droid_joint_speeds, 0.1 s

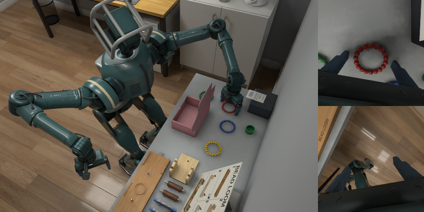R joints 44 128 -53 132 -71 71 -138, 222 -451 80, 1 0 -100, -52 -85 0, 104. L joints 109 45 -121 94 -77 73 -66, 491 254 13, -1 0 -100, 94 -34 -1, 104. Torso joints 265. Base. Camera 792 -619 1127, -43 46 -78, 78 62 -6

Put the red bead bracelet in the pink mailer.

[0.00, 0.00, 0.00, 0.00, 0.00, 0.00, 0.00, 0.05, 0.02, 0.04, -0.02, 0.10, -0.09, -0.07, 0.07, 0.30, 0.000, 0.000, 0.000, 0.00]
